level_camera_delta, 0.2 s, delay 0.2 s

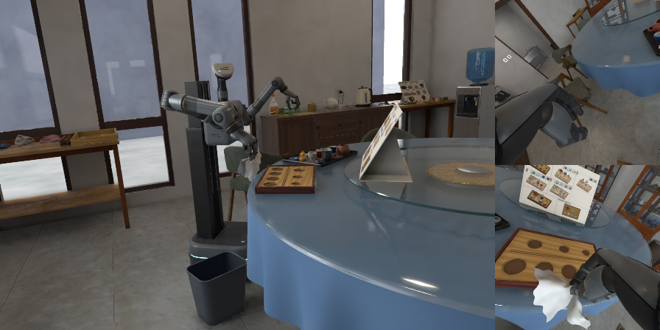R -4 326 1553, 10 96 25, 81 6 -58, 0, tips 16 41 124, 24 52 125, 6 48 125, -14 43 56. L 316 213 2614, -1 100 0, -98 -1 18, 22, tips 17 -28 123, 25 -66 125, 6 -66 124, -13 -40 67. Base. Camera 1212, -2 23 97, 100 7 0

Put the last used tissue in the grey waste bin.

R431574503499505504500t507542475i498477488m500481487r500499501 L500500500500500500501t500500500i500500500m500500500r500500500 B500500500
